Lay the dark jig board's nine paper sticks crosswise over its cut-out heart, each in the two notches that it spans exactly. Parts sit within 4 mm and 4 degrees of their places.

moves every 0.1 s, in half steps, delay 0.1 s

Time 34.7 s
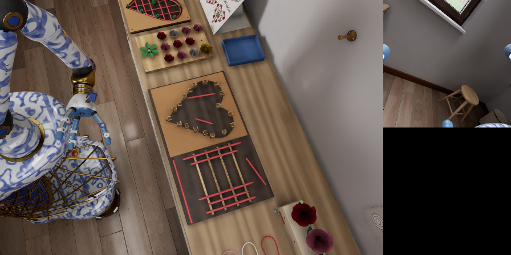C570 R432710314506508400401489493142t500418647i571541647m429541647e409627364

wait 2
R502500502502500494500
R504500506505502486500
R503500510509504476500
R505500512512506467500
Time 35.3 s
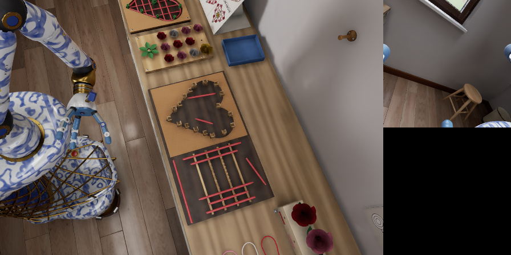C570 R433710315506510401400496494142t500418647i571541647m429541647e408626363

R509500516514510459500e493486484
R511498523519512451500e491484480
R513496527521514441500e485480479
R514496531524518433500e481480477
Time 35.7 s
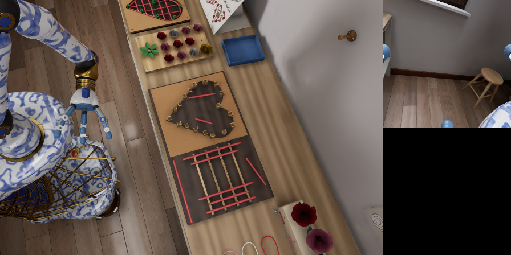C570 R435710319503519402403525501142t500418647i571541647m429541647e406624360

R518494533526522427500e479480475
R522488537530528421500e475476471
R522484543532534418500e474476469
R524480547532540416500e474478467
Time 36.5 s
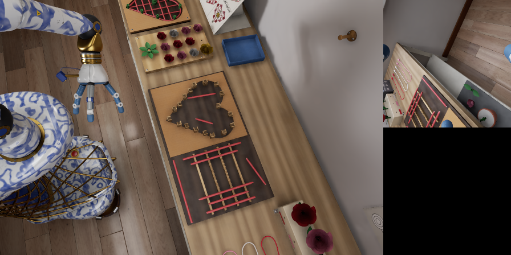C570 R445702340506563422513576563142t500418647i571541647m429541647e393613345

R527444553546570418500
R527436553550574421500
R525428551554576425500
R521420549558580431500
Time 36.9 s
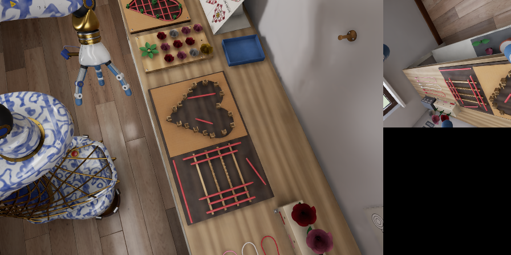C570 R451692351513580441575530558142t500418647i571541647m429541647e387610338

R518414547559582439500
R516410541561582447500
R512408535563580453500
R506404530562576459500
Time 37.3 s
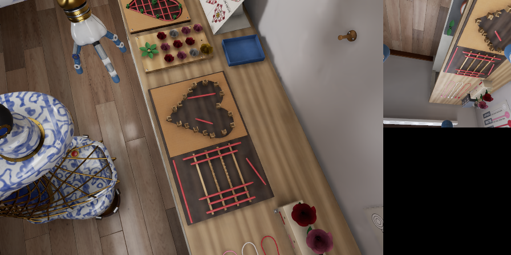C570 R456670364528592473594468490142t500418647i571541647m429541647e377607324

R503404524564572467500
R499404520563570475500
R495406514561564481500
R493410510561558485500
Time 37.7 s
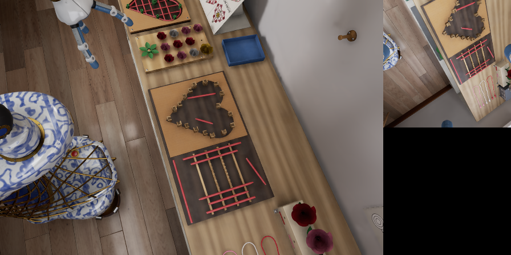C570 R456648369542591499563470428142t500418647i571541647m429541647e370608316

R490416505557552489500
R488422501550546493500e478506469
R488430499546540494500e481506471
R490438497542534496500e481506475
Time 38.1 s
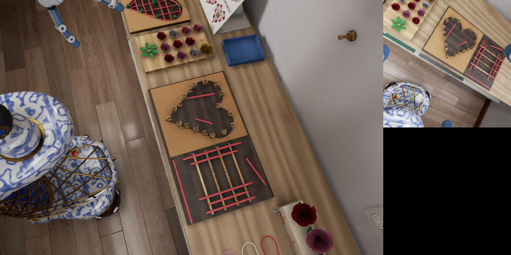C570 R454629371552583518528503404142t500418647i571541647m429541647e364609309

R488448497536526498500e485504481
R490460497528520499500e487504485
R492470496522516501500e491504489
R496480498514510501500e494502492
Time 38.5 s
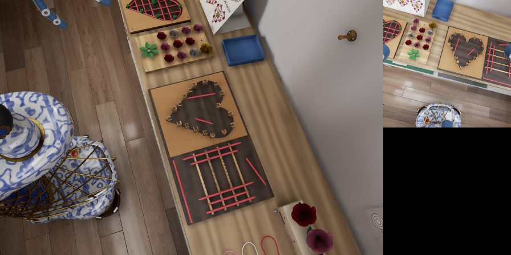C570 R452619370557577527511526404142t500418647i571541647m429541647e362610307

R498490498506504500500
hold
hold
hold
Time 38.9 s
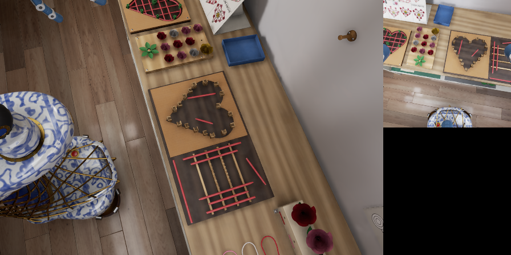C570 R451617370558576530506533406142t500418647i571541647m429541647e361610305

B504497498
B511491494
B519484491
B527477487
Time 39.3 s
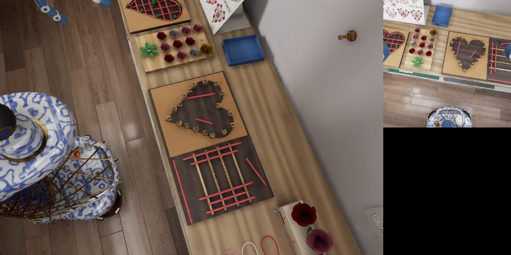C570 R458617367559576529505533406142t500418647i571541647m429541647e367610304

B533472483
B537468481
B542464479
B545462478
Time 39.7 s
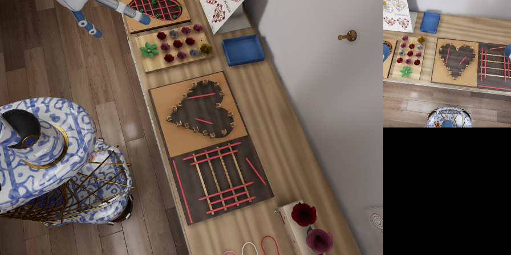C570 R481616356560576525499533405142t500418647i571541647m429541647e388610299

B544462478
B542463479
B540465480
B537469482
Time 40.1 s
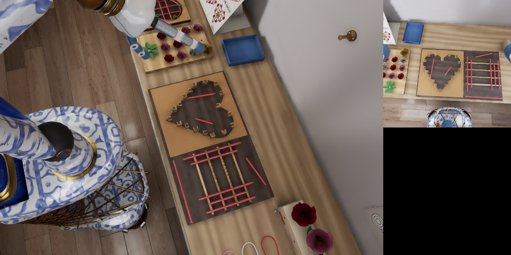C570 R505617344561576522494533406142t500418647i571541647m429541647e405610293

B531474485
B523481488
B515487492
B507494496
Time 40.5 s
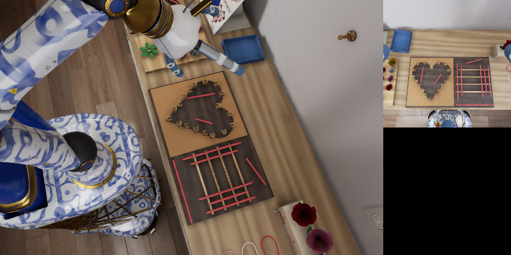C570 R523617333562576519489533406142t500418647i571541647m429541647e423610286

hold
hold
hold
R502500500
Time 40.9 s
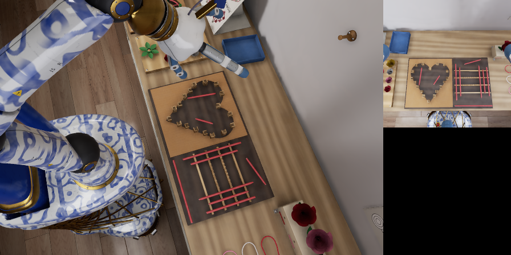C570 R524617333562576519489533406142t500418647i571541647m429541647e424610286

hold
hold
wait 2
R500504500
R500512500e500512500
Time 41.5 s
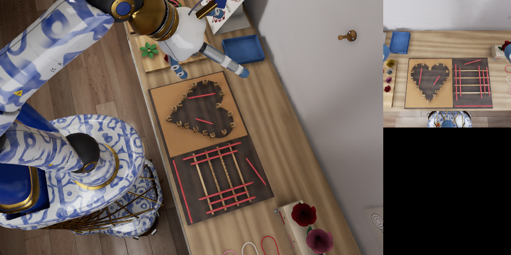C570 R523617333562576519489533406142t500418647i571541647m429541647e424610286

R500520500e502524500
R500530500e502534502
R500538500e500540500
R500546500e498542498
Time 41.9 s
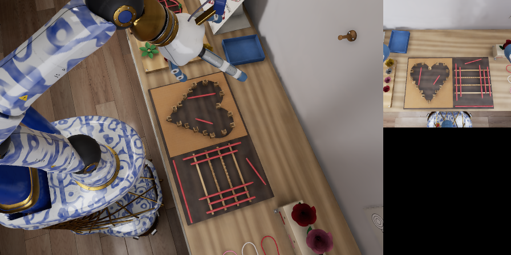C570 R523621333562576519489533406142t500418647i571541647m429541647e424614286

R500550500e496542499
R500548500e496542499
R500542500e500540500
R500540500e500540500
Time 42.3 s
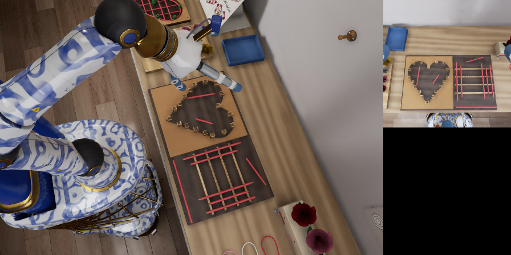C570 R523633333562576519489533406142t500418647i571541647m429541647e423626285

R500540500e500540500
R500538500e500540500
R500540500e500540500
R500538500e500540500
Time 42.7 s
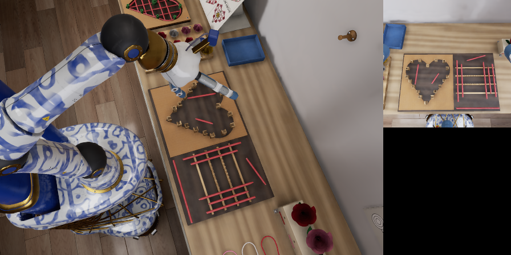C570 R523642333562576519489533406142t500418647i571541647m429541647e423635285

R500540500e500540500
R500538500e502540500
R500540500e500540500
R502538500e500538502
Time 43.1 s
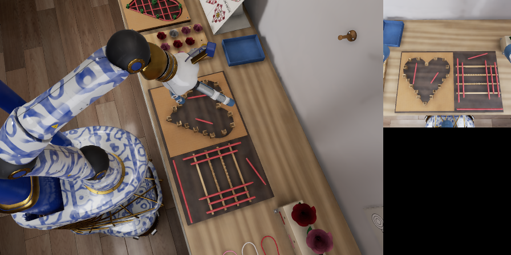C570 R523651333562576519489533406142t500418647i571541647m429541647e423644285

R500538500e500538500
R500540500e500540500
R500538500e500540500
R500538500e500540500
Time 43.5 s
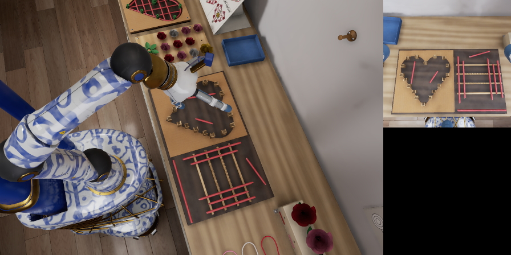C570 R523659333562576519489533406142t500418647i571541647m429541647e423650285

R500538500e500540500
R500540500e500540500
R500540500e500540500
R500536500e500538500
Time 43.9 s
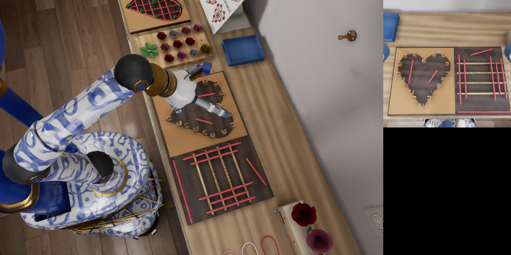C570 R523669333562576519489533406142t500418647i571541647m429541647e423662285

R500530500e502538502
R500522500e506534503
R500512500e504520501
hold
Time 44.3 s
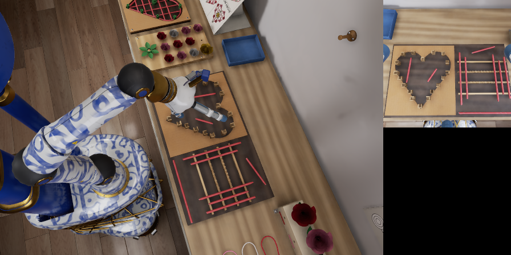C570 R523675333562576519489533406142t500418647i571541647m429541647e424668286

hold
hold
hold
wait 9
R504502499t500505500i496498500m504498500
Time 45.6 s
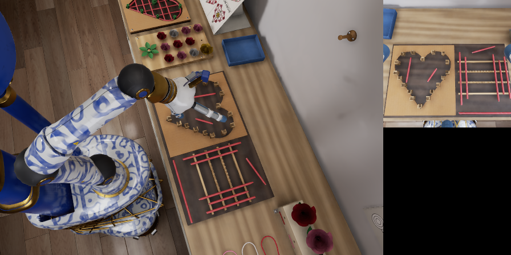C570 R523675333562576519489533406142t500418647i571541647m429541647e424668286

R512506498498498500500t500511500i491495500m509495500
R526514495496496499500t500511500i490494500m510494500
R541524493496494499500t500509500i491495500m509495500
R555538489494492499500t500507500i491495500m509495500
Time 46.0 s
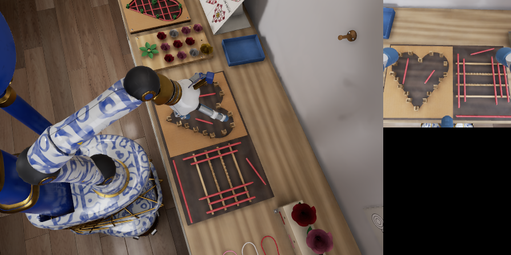C570 R529678332562576519492530405122t500431647i560535647m440535647e426668287

R562552484492490497500t500505500i491495500m509495500
R564566480491490495500t500505500i491495500m509495500
R561574476491490495500t500506500i491495500m509495500
R557580473492488497500t500507500i491494500m509494500
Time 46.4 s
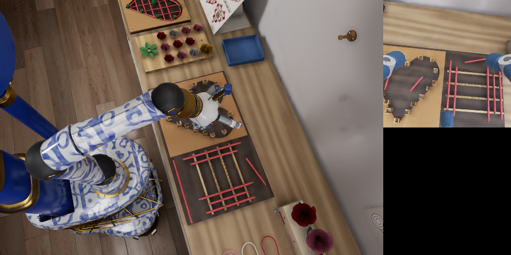C570 R543692328562576519500524403101t500438647i549529647m451528647e431667289

R553580469492488497500t500508500i490494500m510494500
R550582465488490500500t500508500i490494498m510494498
R548580462483492506500t500508500i490494493m510494493
R545580458478492515500t500508500i490494489m510494489
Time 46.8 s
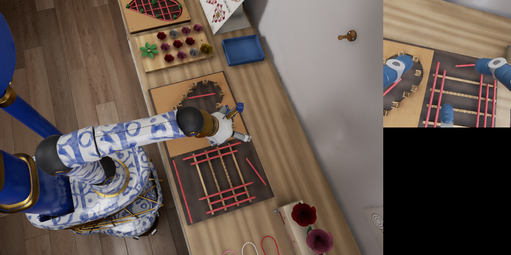C570 R554710321559579516508514401075t500448647i536521644m464521644e438666294

R543580456472492520500t500509499i490494488m510494488
R539580455469494524500t500511493i490495492m510495492
R534580451467494528500t500512489i491495496m509495496
R531580446468494530500t500512488i492495499m508495499
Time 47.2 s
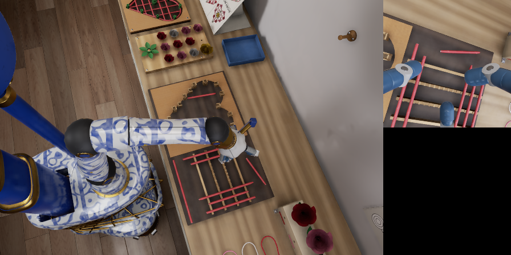C570 R563729310542591500513494401046t500462641i524514633m476514633e455668306

R529578444468494530500t500511492i495497500m505497500
R525578440468494530500t500508496i496498500m504498500
R520576439470492530500t500506499e582542542
R515566444475494525500t500505500
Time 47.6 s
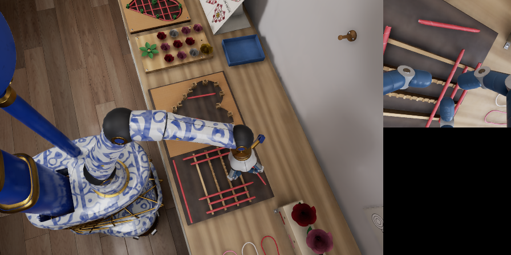C570 R568746296520596479522475406030t500473633i518511633m482511633e475675316

R511556456480496521500t500505500
R506544471488496514500t500503499i499499499m501499499
R504530485493498505500t500503498i496498498m504498498
R499514494t500500499i499499500m501499500
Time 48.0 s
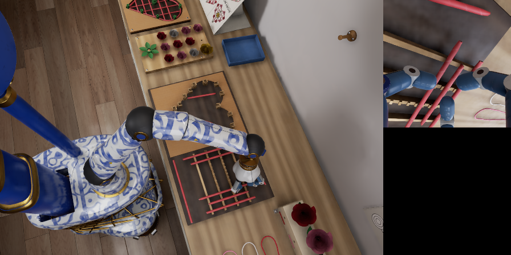C570 R569757289510595469528468410024t500478632i517510632m483510632e484681319

R500506500t500502500i497498499m503498499
R500502500500500500500t500501501i502501501m498501501
hold
hold
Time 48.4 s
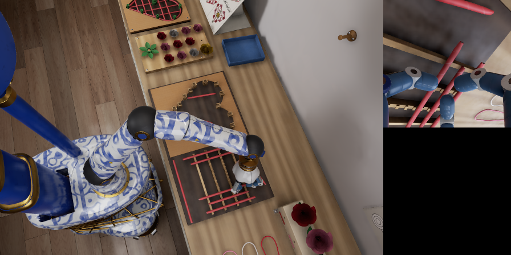C570 R569758289510595469528467410023t500480632i517509632m484509632e484681319

hold
R494512497
R489524493
R493526493
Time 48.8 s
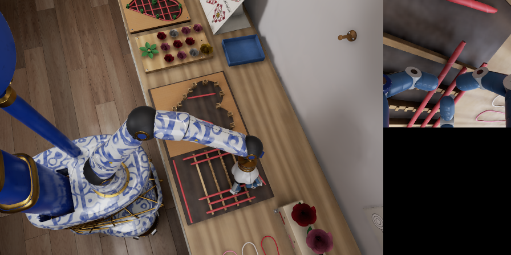C570 R568760288510595469528467410024t500480632i517510632m483510632e483681319

R499524492
R501518494
R501512496
hold
